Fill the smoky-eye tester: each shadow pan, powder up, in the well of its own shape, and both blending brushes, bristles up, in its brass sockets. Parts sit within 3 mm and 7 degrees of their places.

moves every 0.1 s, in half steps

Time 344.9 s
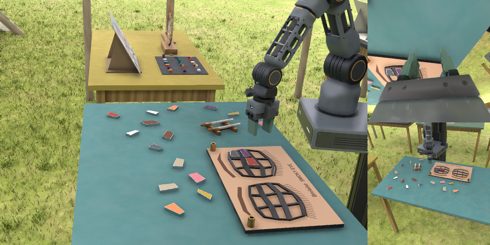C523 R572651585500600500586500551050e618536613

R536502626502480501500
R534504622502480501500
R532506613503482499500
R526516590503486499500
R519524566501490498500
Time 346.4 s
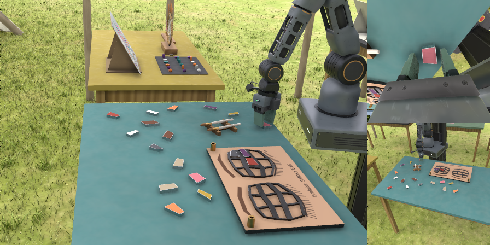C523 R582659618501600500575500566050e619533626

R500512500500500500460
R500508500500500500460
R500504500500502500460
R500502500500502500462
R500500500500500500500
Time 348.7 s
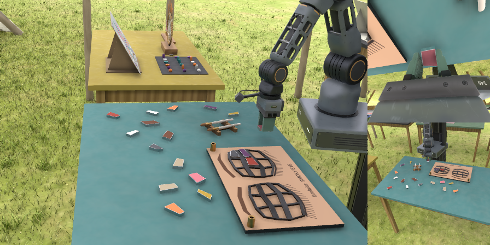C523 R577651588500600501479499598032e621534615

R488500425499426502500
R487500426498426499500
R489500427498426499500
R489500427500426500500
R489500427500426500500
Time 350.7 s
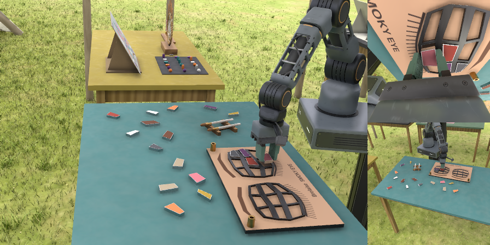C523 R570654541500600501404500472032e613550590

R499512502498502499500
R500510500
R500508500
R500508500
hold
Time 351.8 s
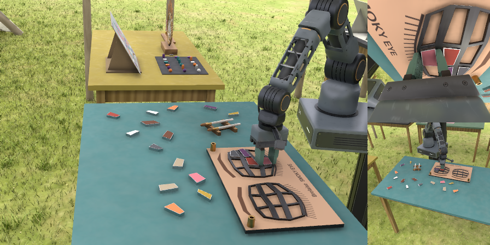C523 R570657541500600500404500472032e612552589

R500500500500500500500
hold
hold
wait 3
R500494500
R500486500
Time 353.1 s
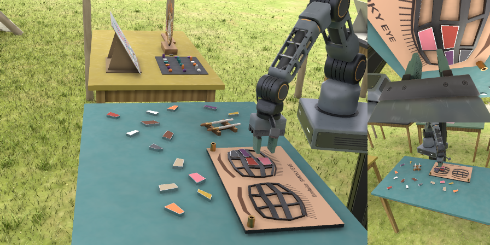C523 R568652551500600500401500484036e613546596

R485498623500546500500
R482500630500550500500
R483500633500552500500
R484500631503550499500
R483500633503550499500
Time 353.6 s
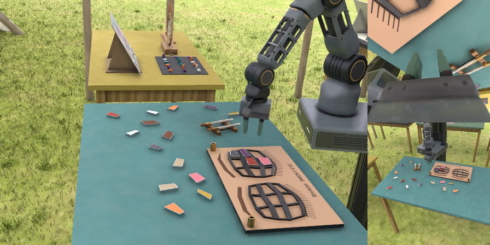C523 R564651583500600499404500528036e614538612

R483500633500550500500
R483500633500550500500
R482500630503550499500
R482502630503550499500
R482502630502550501500
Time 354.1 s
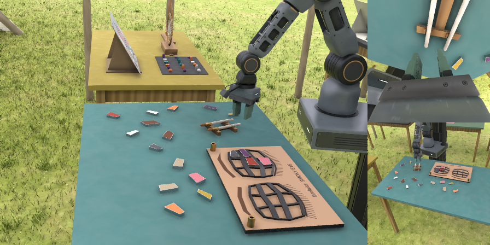C523 R560651617500600499426501567036e613536626

R484506624502546501500
R486516599503536499500
R489526570501526498500
R493524539502514501500
R497516515502506501500
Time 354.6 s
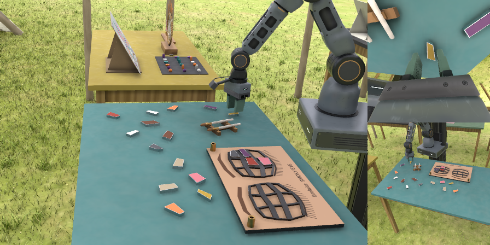C523 R557656640500600499448501586036e609539636

R499508502
hold
hold
hold
R500506500
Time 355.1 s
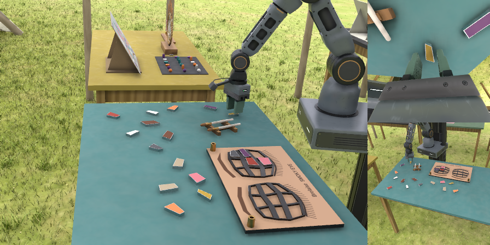C523 R557657640500600500449500586036e608539636

R500512500
R500516500
R500516500500500500464
R500512500
R500508500
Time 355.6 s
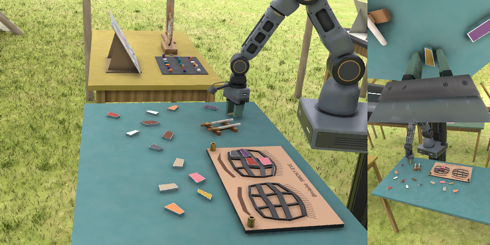C523 R557660640500600500449500586030e605541636

hold
hold
hold
hold
R500492500
R500482500
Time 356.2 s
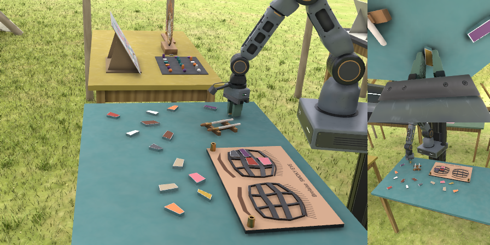C523 R557660640500600500449500586018e605541636

R501466496500502500500
R503456485500504500500
R506462458500514500500
R509476429500522500500
R510490399498532499500
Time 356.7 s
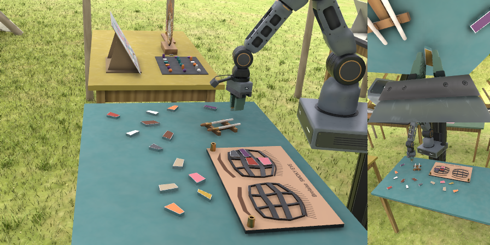C523 R558652632500600500457499590018e612536632

R513498381498538499500
R516500373498540499500
R517500371498540499500
R516500373498540499500
R515502370498542499500
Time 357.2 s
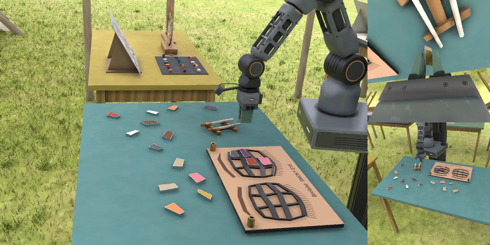C523 R562651600500600501491499600018e613537619

R515502370499542502500
R517500371499542502500
R517500371498542499500
R514500372498542499500
R514500372498540499500
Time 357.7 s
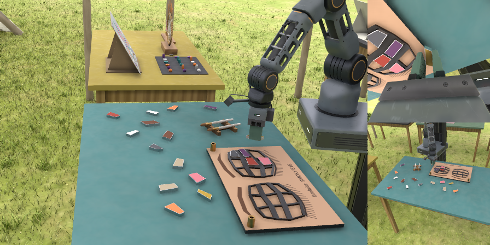C523 R566651567500600501529499596018e613542604

R515500370497540501500
R515502370497542501500
R515502370498542499500
R515500370500542500500
R515500370500540500500
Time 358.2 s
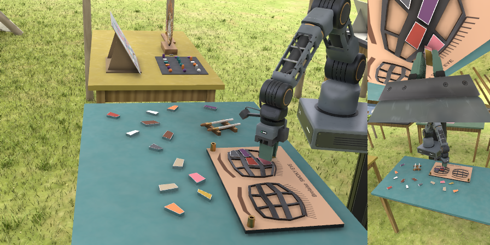C523 R570651534500600501561499579018e613552587

R514502375497540501500
R512506382497538501500
R510510406497530501500
R508514435500520500500
R503512466500512500500
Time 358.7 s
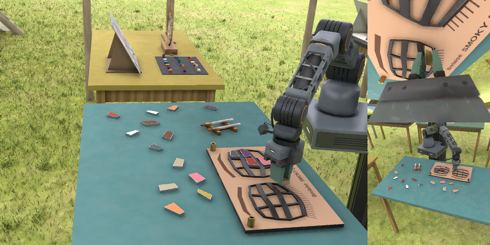C523 R573653507500600501581499558018e613568573

R500510486
hold
hold
hold
R499504502
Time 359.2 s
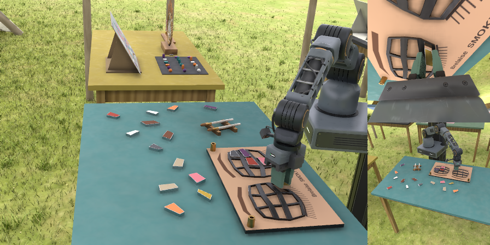C523 R573654505500600501583499556018e613571572

R499510502
R500512500
R500510500
R500510500
R500508500
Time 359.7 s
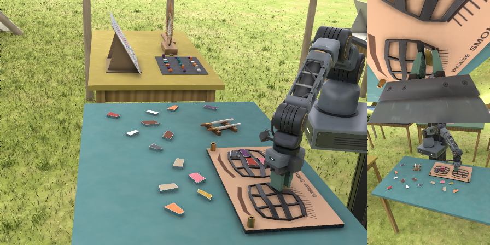C523 R573657505500600501583499556018e613572571

R500504500
hold
hold
R500500500500500500510
R500500500500500500505
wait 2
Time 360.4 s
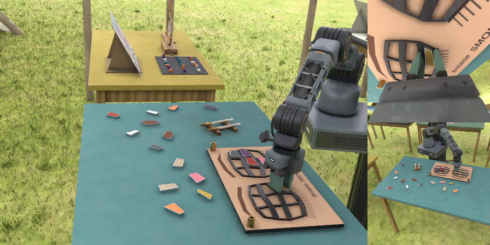C523 R573657505500600501583499556028e613572571

hold
hold
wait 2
R500496500
R500484500e499482502
R500468500e500466500
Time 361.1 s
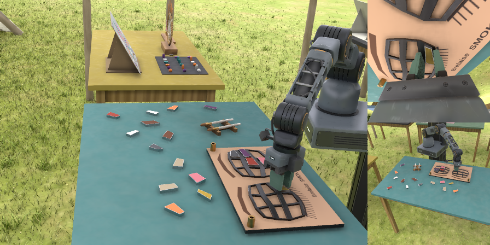C523 R573655505500600501583499556023e613571571

R499452502e499452502
R499446502e501450503
R500444500e501448503
R500448500e502450501
R500452500e500452500
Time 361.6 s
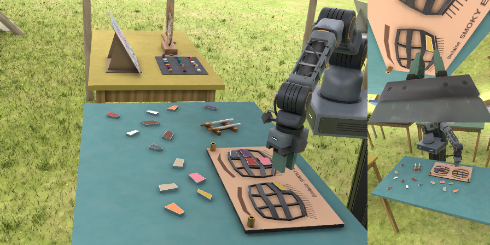C523 R573641505500600501583500556023e613558571

R500456500e500454500
R500464500e498458499
R500480500e498474499
hold
hold
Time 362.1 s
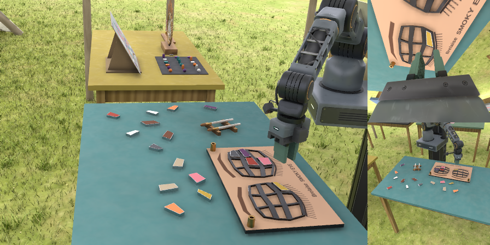C523 R573636505500600501583499556023e613550571

hold
hold
hold
B498500504
B492500515
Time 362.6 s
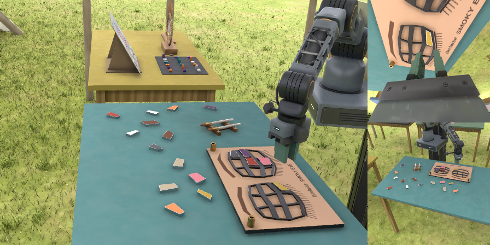C523 R574635505500600501582499557023e613550571

B485500531
R506498499 B478499547
R506498499 B471498560
B466498568
R506498499 B464498572
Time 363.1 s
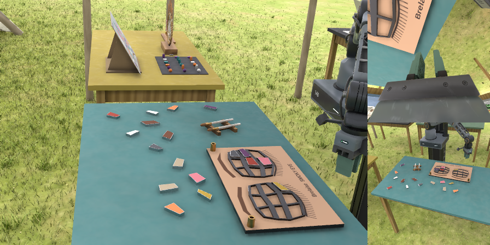C523 R615635490500600501570499571023e637550563

R500500500 B462497575
B463497575
B465498569
B469498560
B475499550
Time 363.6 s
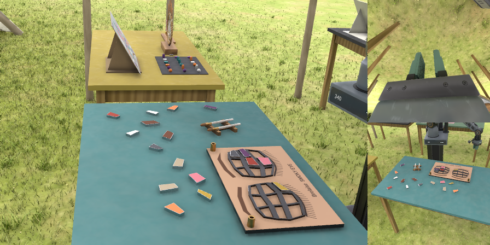C523 R669635482500600501550499587023e673550559

R497500501 B481499538
B488499522
R494500501 B497500508
B507500500
B517500499
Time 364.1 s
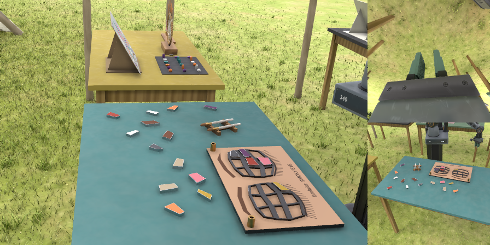C523 R679635482500600501545500589023e683550559

B527500501
R498500499 B537500502
B546500503
B554500503
B560500503
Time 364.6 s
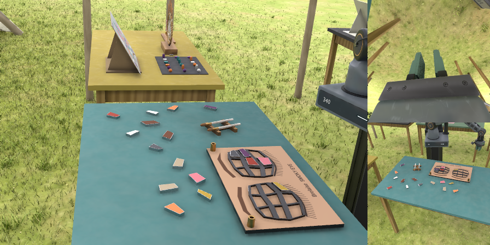C523 R660635473500600501545500589023e665550551

B565500503
B569500503
B572500503
B573500503
B571500503
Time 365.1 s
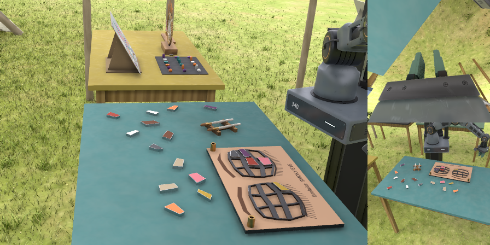C523 R628635457500600501544499590023e633550535

B569500503
B565500502
B559500502
B553500502
B545500501
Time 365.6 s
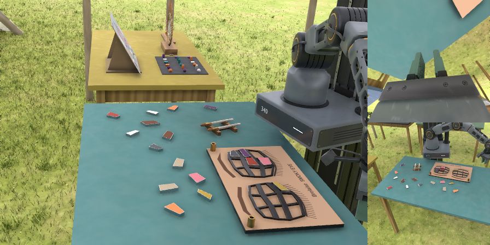C523 R601635443500600501543499590023e604550521

B537500501
B526500501
B516500500
hold
hold
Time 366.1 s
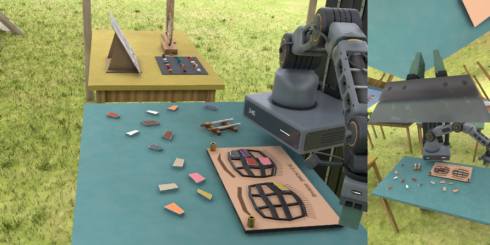C523 R592635439500600501543499590023e594550515

hold
hold
hold
hold
hold
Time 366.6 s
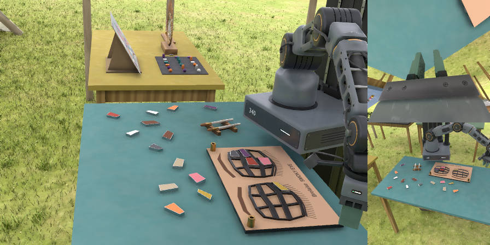C523 R592635439500600501543499590023e594550516

R493500503
R486500507
R463500519500502500500
R439500529500504500524
R414498538500504500500
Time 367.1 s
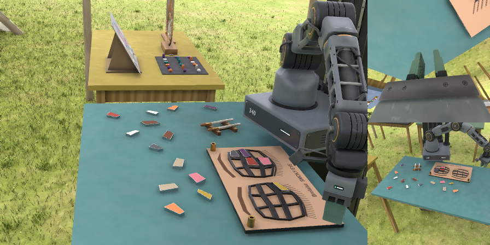C523 R583635443500600501545499589023e590547517

R399498546500506500500
R395500548500506500500
R394500549500506500500
R394500549500504500500
R392498550500506500500
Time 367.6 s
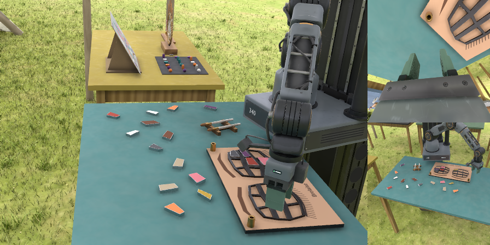C523 R556635456500600500549500587047e577540524

R392500550502506501500
R393500548502506501500
R394500549500506500500
R392504550500506500500
R392518550
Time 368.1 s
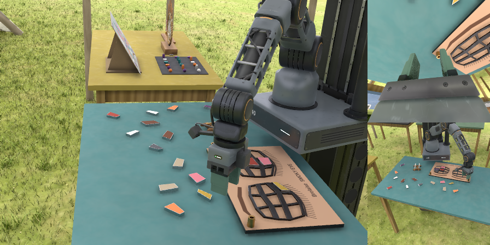C523 R528636469501600500554499584047e564539530

R394536549500504500500
R398556547499506502500
R406574543499506502500
R430576532502504501500
R454566522
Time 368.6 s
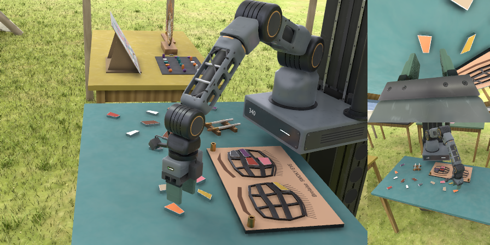C523 R505652479501600501557499582047e549551532

R478544512
R493524503
R499508497
R501502498
hold
hold
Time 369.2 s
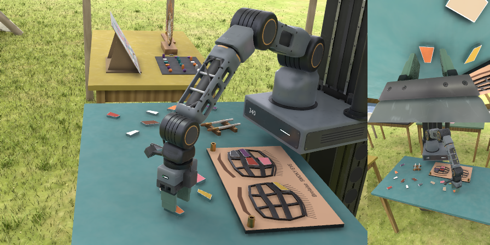C523 R503657480500600501557499582047e547556531

R500506500
R500512500500502500500
R499516502
R502516501499500502460
R502514501499500502460
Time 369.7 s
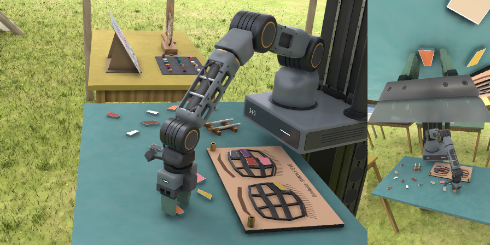C523 R503660480500600500557500582047e547558531

R500508500500500500460
hold
R500500500498500499460
hold
R500500500500500500500
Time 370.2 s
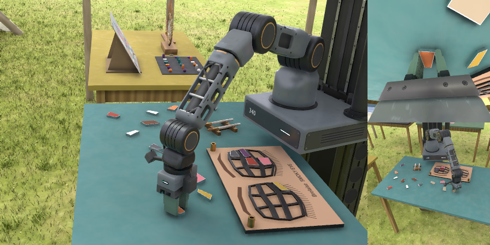C523 R503661480500600500558500582029e546558531

hold
hold
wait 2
R500494500
R502486501
R502468504
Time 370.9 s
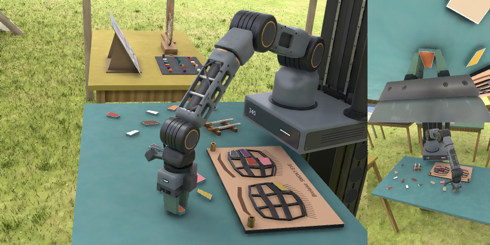C523 R503659480500600500558500582029e547557531

R509456508500504500500
R526460522500510500500
R546474539500516500500
R569488556500524500500
R584494569501530498500
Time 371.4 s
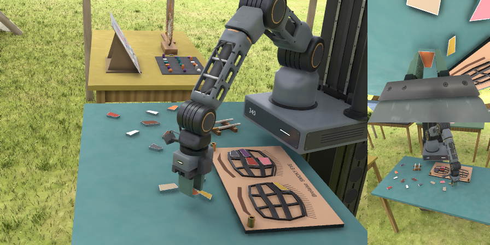C523 R515652489500600500568501573029e552543535

R593498577501534498500
R594500578501534498500
R594500578501534498500
R593500577501534498500
R594500578500534500500
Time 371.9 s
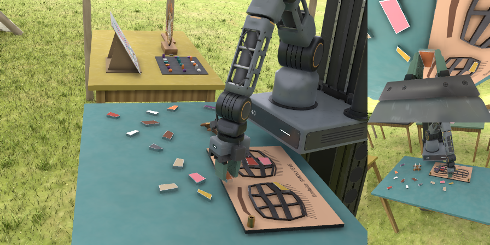C523 R539651510500600500587500548029e562528542

R593500577500534500500
R589502575501532498500
R582506568501530498500
R564510552501522498500
R543512536500516500500
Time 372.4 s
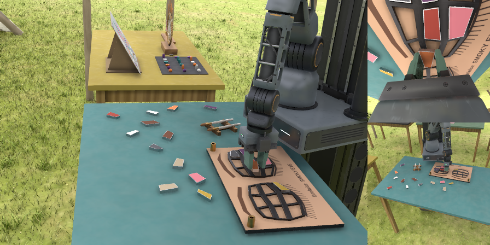C523 R559653527500600500597500525029e570521546

R522512517
R508508506
R502504501501500498500
hold
hold
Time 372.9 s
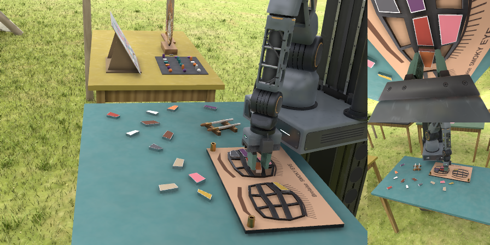C523 R561654528500600500597500523029e570521545

hold
R498504499
R498510499
R500512500
R500510500
R500508500
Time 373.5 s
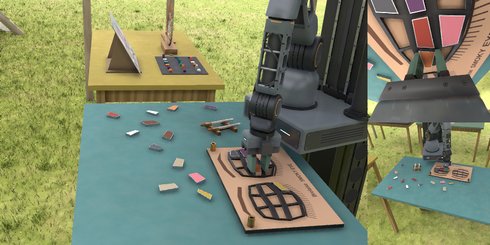C523 R561656528500600500597500523029e569523543

R499508502
hold
hold
hold
hold
R500500500500500500510
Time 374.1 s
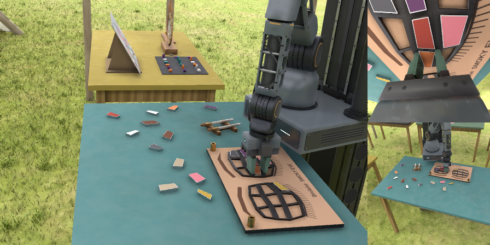C523 R561657528500600500597500523029e569524542

R500500500500500500504
hold
hold
hold
hold
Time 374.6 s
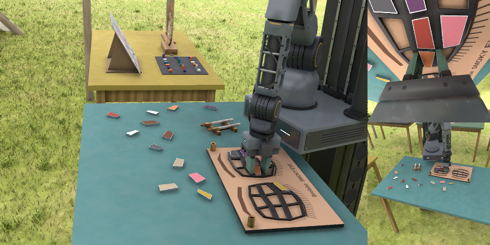C523 R561657528500600500597500523033e569524542

hold
hold
R500494500
R500484500
R499468502
R494456506500500500506
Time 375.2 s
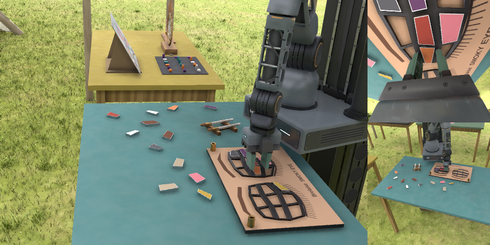C523 R561652528500600500597500523033e570521545

R477460520500496500500
R457474539502492501500
R430488561502486501500
R412496581500482500500
R404500592500480500500
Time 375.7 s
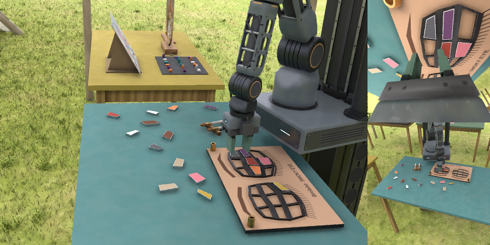C523 R545648542500600500594500533039e565517558

R404500597502480501500
R405500598502478501500
R408500597502478501500
R411502597502478501500
R414502599502478501500
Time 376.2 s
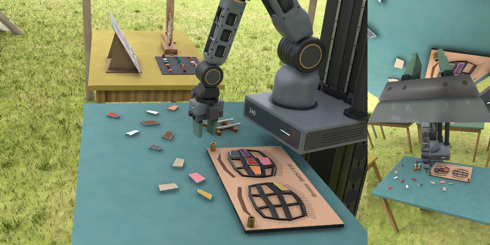C523 R521648567500600499586500551039e552518574

R419500599502478501500
R422500597502480501500
R424500598502480501500
R429502599502478501500
R431500598502478501500
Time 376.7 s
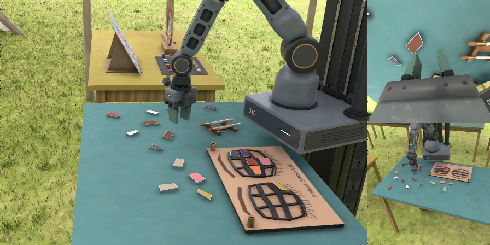C523 R502648592500600499575500566039e544523589

R436500599502480501500
R437500600502480501500
R442502601502478501500
R446502598502478501500
R448502598502478501500
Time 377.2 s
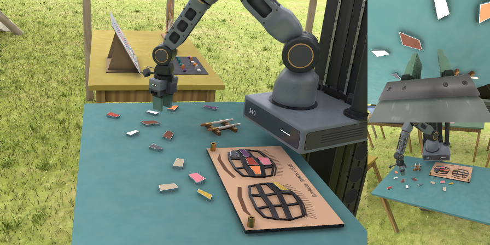C523 R487648617500600499561501579039e539531602

R453508594500480500500
R462516585501482498500
R475532563502488501500
R483542539502492501500
R492538519
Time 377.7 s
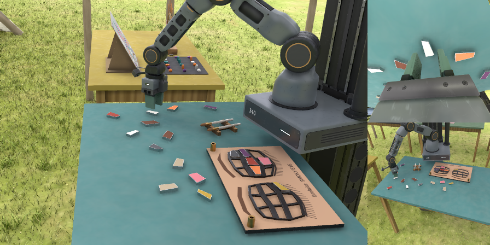C523 R479655634500600499551500586039e533542613

R497524505
R500510500
R499504497
hold
hold
